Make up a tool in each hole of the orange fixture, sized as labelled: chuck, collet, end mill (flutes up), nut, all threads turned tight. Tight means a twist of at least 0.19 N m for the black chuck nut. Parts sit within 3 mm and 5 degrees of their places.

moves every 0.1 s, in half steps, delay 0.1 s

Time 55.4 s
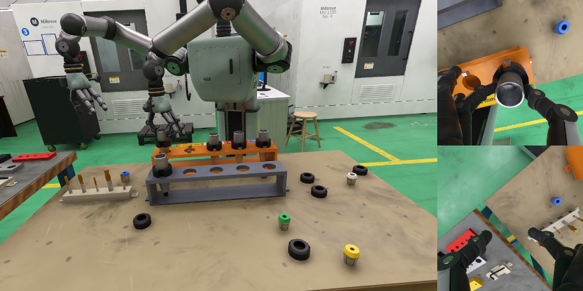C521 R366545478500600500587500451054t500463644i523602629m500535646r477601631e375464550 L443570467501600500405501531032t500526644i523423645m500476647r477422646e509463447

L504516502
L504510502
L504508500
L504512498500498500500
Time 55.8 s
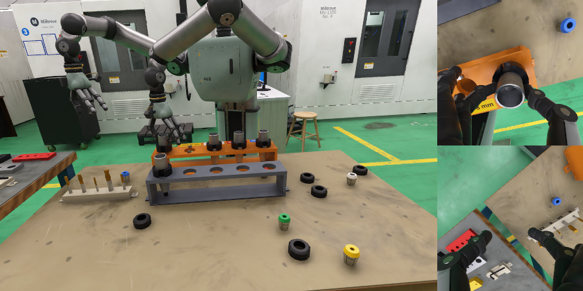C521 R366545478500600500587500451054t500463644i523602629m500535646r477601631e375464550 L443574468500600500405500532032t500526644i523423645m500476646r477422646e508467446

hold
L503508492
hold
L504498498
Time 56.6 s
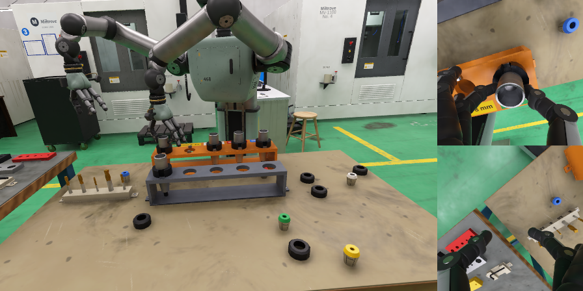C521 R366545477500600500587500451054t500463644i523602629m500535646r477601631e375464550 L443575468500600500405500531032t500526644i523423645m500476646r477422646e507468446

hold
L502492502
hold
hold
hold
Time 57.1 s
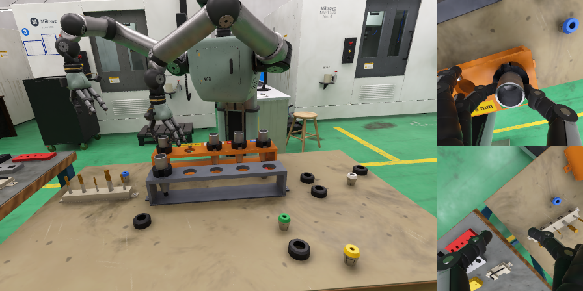C521 R366545478500600500587500451054t500463644i523602629m500535646r477601631e375464550 L443575468501600500405501531032t500526644i523423645m500476646r477422646e507468446

L504502500t500482494m500527489
L504506498t500494498m500510497
Lt500501500m500500501
Lm500499501
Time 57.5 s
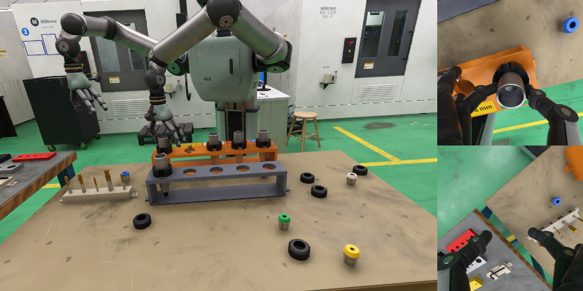C521 R366545478500600500587500451054t500463644i523602629m500535646r477601631e375464550 L443576468500600500405500531034t500528645i523423645m500476646r477422646e507468446

Lm500499500
L504500500500502500500t500500499m500499500
Lt500502500i500498499m500497500r500498499
L504494502500500500500t500506500i500491495m500493500r500491495
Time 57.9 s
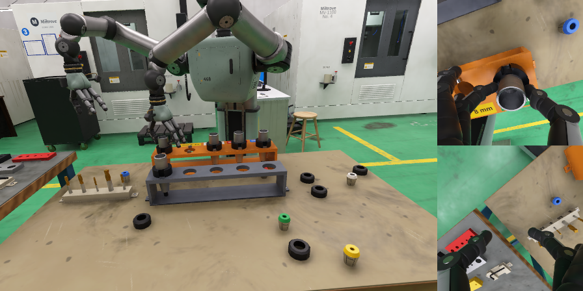C521 R366545477500600500587500451054t500463644i523602629m500535646r477601631e375464550 L443576467500600500405500532038t500530645i523423645m500474647r477422646e507468446

L504472502t500509500i500484491m500491500r500486492
L504448498i500485492r500486492
L508432475500506500500t500503500i500485491r500487491
L511428447500514500500i500490493r500490492
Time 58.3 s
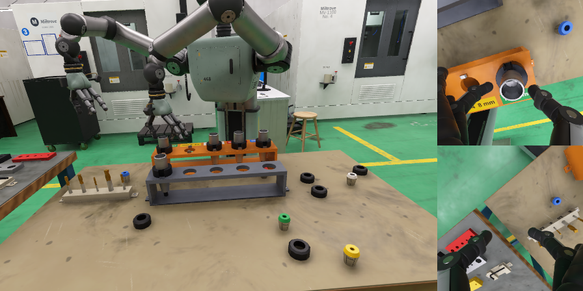C521 R366545478500600500587500451054t500463644i523602629m500535646r477601631e375464550 L443571467500600500405500531052t500536645i523409637m500467647r477409639e509465446

L516444418500518500500i500494495r500493494
L520468401500520500500i500497497r500492493
L522482395500520500500i500498498
L519490394500520500500r500496496
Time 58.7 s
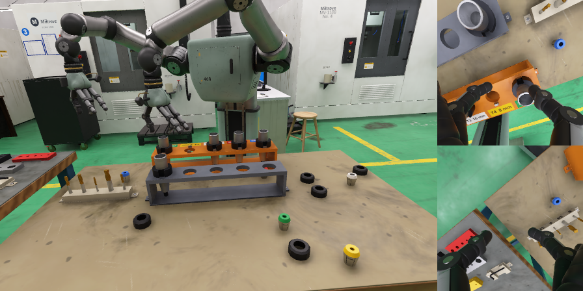C521 R366545478500600500587500451054t500463644i523602629m500535646r477601631e375464550 L446559448500600500410500545054t500537645i523399630m500465647r477400631e517458445

L520496396500518500500r500498498
L518504404498518500500r500498498
L516514424498514502500r500497497
L511520453498510502500
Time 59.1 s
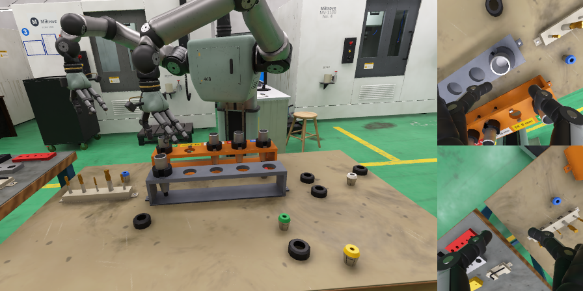C521 R366545478500600500587500451054t500463644i523602629m500535646r477601631e375464550 L449559425500600500418500557054t500537645i523398629m500465647r477399631e520458442

L508514477
L504504496500502500500
hold
hold
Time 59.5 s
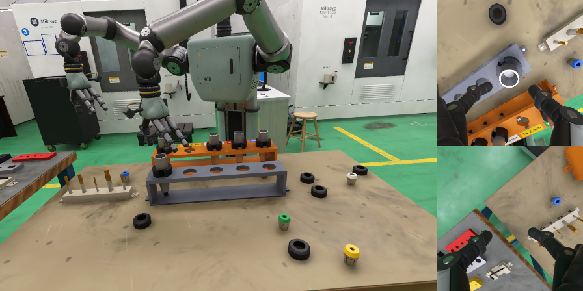C521 R366545478500600500587500451054t500463644i523602629m500535646r477601631e375464550 L450562421500600500420500560054t500537645i523398629m500465647r477399631e521460440

L504522504
L506544503
L506552503498500500500
L504546502
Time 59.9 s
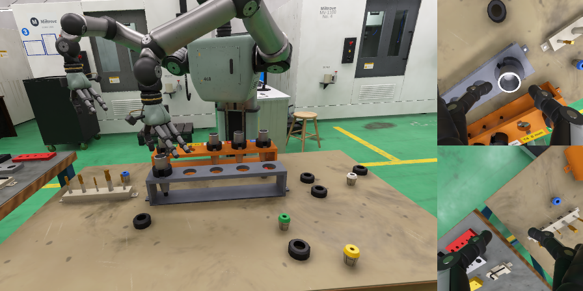C521 R366545478500600500587500451054t500463644i523602629m500535646r477601631e375464550 L450568421500600500420500559054t500537645i523398629m500465647r477399631e520463439

L504536504
L504524502
L504510502
L502502500
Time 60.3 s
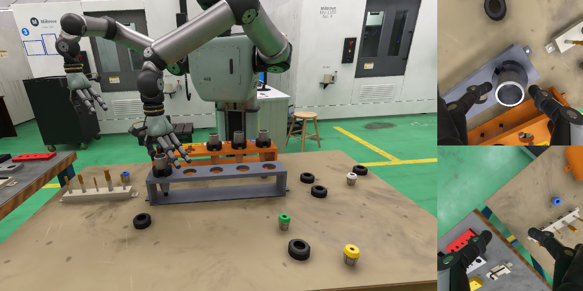C521 R366545478500600500587500451054t500463644i523602629m500535646r477601631e375464550 L451575421500600499420500560054t500537645i523398629m500465647r477399631e519468437

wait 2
Lt500499500m500502500r500498498
Lt500495500m500505500
Lt500492500m500509500
Lt500489500m500511500
Lt500488500m500512500
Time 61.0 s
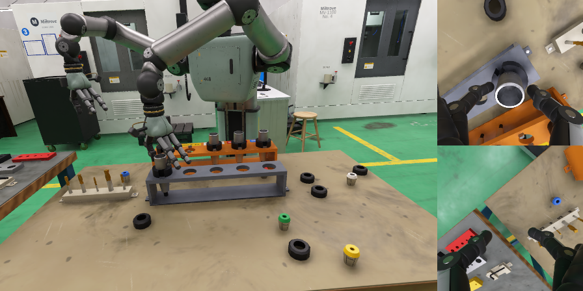C521 R366545478500600500587500451054t500463644i523602629m500535646r477601631e375464550 L450575421500600499420500560046t500533645i523398629m500470647r477400632e519468437

Lt500489500m500502500
Lt500496499i500501501m500510497r500498498
Lt500488495i500506505m500525490r500501501
Lt500480491m500537482r500504503
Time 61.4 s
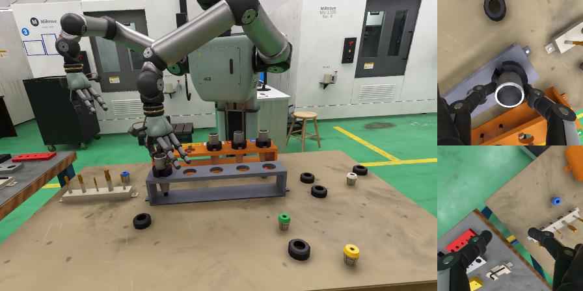C521 R366545478500600500587500451054t500463644i523602629m500535646r477601631e375464550 L450575421500600499420500560034t500526645i523398630m500474647r477401632e519468437

Lt500479491i500506505r500506505
Lt500477491i500506505m500537483r500507505
L502492502i500507505r500507505
L502470502i500507505
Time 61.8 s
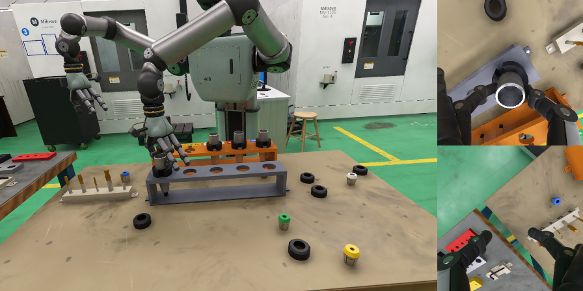C521 R366545478500600500587500451054t500463644i523602629m500535646r477601631e375464550 L451576421500600499420500560032t500526644i523406636m500476646r477407637e519468437

L502442502i500506504r500505503
L502410502i500505503m500537482r500504503
L503386506
L505380514
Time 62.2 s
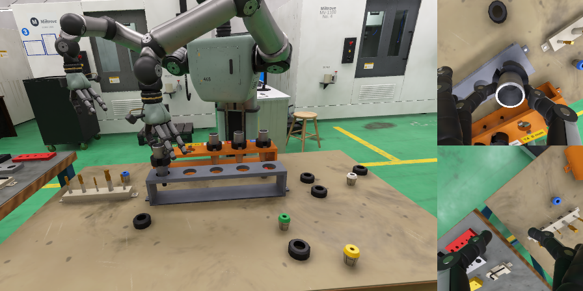C521 R366545477500600500587500451054t500463644i523602629m500535646r477601631e375464550 L451563421500600499420500560032t500526644i523413641m500476647r477412641e521462439

L511390527500502500500i500503502r500499499
L522422556502504500500e525452528
L531448583502506500500e534458519
L538468599500506500500i500500499e535468511
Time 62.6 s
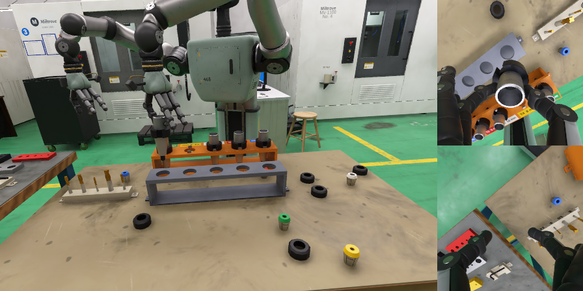C521 R366545478500600500587500451054t500463644i523602629m500535646r477601631e375464550 L453544430500600500421500561032t500526644i523416643m500476647r477415643e527450445

L538478601500506500500e531476507
L536488601i500501500e525484506
L536496601502504500500i500504502e519488504
L534506599502506500500i500505503e510494501
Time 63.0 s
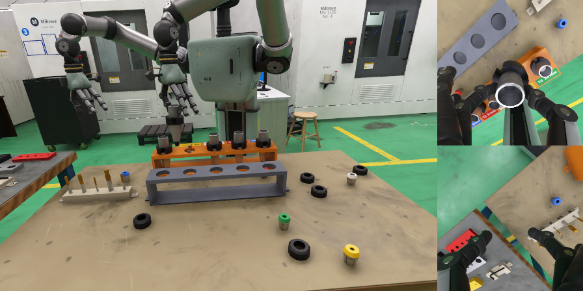C521 R366545478500600500587500451054t500463644i523602629m500535646r477601631e375464550 L461541449500600499423501564032t500526644i523417643m500476647r477416643e535444447

L533514591500506500500
L525526566500504500500
L514530535502502500500
L508518515502502500500
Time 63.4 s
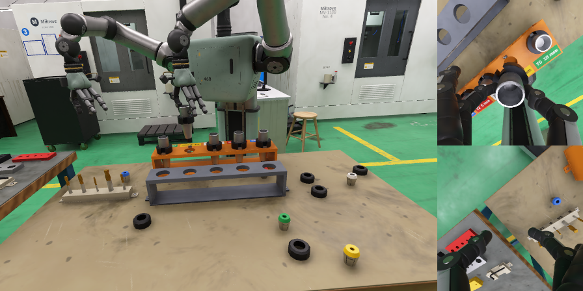C521 R366545478500600500587500451054t500463644i523602629m500535646r477601631e375464550 L467547468500600499426501567032t500526644i523421645m500476647r477416643e536444447

L504502504
hold
Li500499499
hold
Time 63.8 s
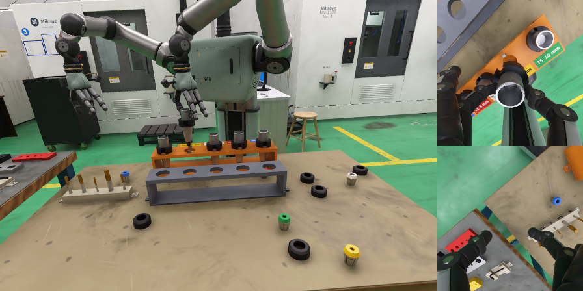C521 R366545477500600500587500451054t500463644i523602629m500535646r477601631e375464550 L468549469500600499426501567032t500526644i523422645m500476647r477416643e534445446

L502492502
L502504500i500501500
L504526500500498500500
L506544497e481524488
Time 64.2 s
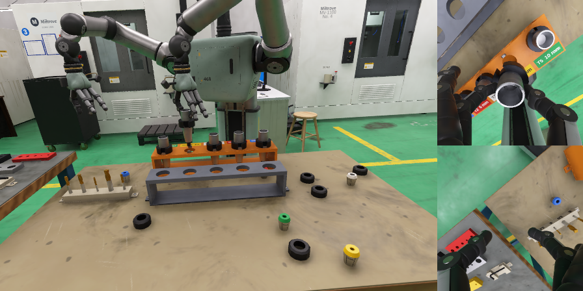C521 R366545478500600500587500451054t500463644i523602629m500535646r477601631e375464550 L468551469500600499426500567032t500526644i523422645m500476647r477416643e534446445

L504554498500498502500e477528486
L504556500e475532486
L504558502e473536487
L504550502500500500500e473532491
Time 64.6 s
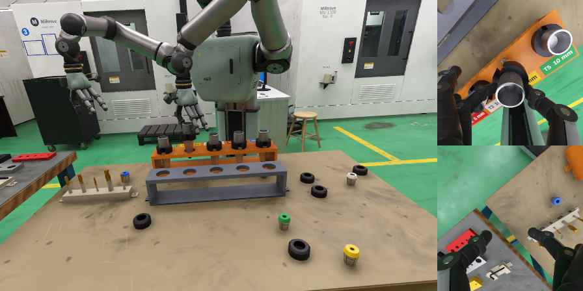C521 R366545477500600500587500451054t500463644i523602629m500535646r477601631e375464550 L468563469500600500425500566032t500526644i523422645m500476647r477416643e529452442

L502536502e479526492
L502522502e485518495
L502512502e492512497
L504508502e494508499
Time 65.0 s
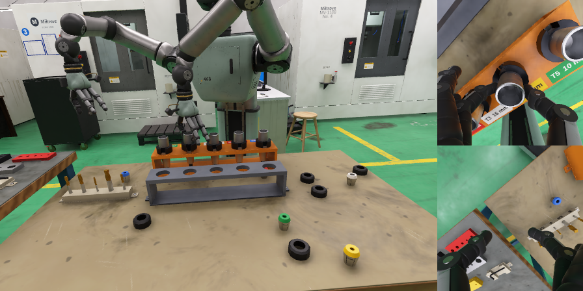C521 R366545478500600500587500451054t500463644i523602629m500535646r477601631e375464550 L468573469500600500425500566032t500526644i523422645m500476647r477416643e524458440

L504510500e492510499
L504512498e494510499
Lt500476491m500535484e496510498
hold
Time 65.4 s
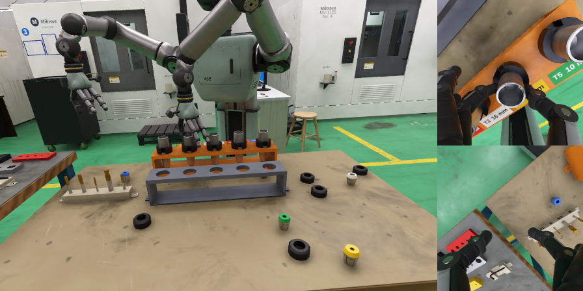C521 R366545478500600500587500451054t500463644i523602629m500535646r477601631e375464550 L468576469500600500425500566032t500527644i523422645m500477646r477416643e523459440

hold
hold
L502492502
hold
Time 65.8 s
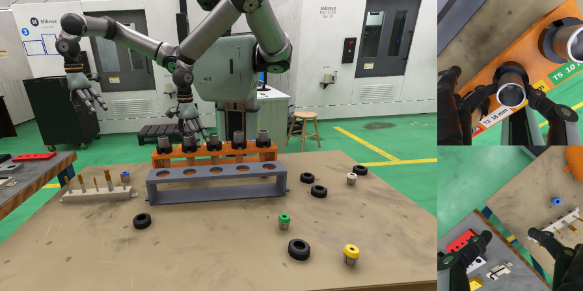C521 R366545478500600500587500451054t500463644i523602629m500535646r477601631e375464550 L468575469500600500425500566032t500527644i523422645m500477646r477416643e523460440

L502494502
hold
hold
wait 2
L502492502
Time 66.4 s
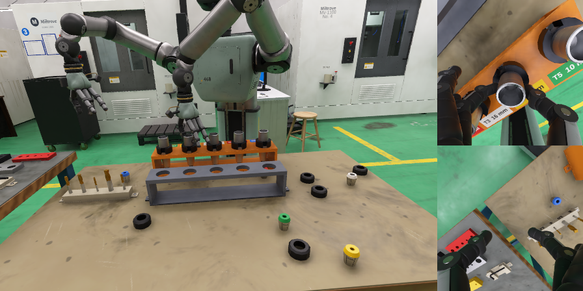C521 R366545478500600500587500451054t500463644i523602629m500535646r477601631e375464550 L468575469500600500425500566032t500527644i523422645m500477646r477416643e523460440

hold
hold
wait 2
L504498500t500480493m500529488
L504506498t500492498m500512497r500498499
